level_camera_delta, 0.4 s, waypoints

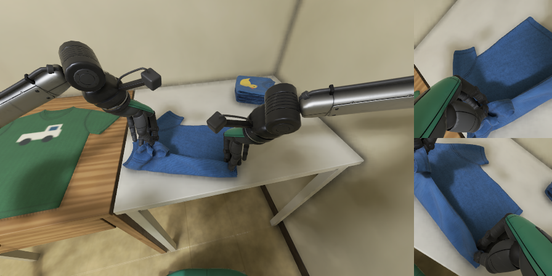R 64 365 239, -7 95 -29, -26 27 93, 0, tips 15 38 125, 22 50 126, 5 47 125, -12 47 122, -27 49 110. L -154 322 273, 7 93 -36, -12 -35 -93, 0, tips 18 -54 119, 22 -64 127, 4 -52 124, -12 -50 122, -28 -52 109. Base. Head 0 34. Camera 406, 0 74 68, 100 0 0

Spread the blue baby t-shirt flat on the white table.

R501504510500504500500t502522491i498488495m500494497r500500500l500500500 L501515526501499503500t502477485i498531486m501508496r500500500l500500500 B500500500
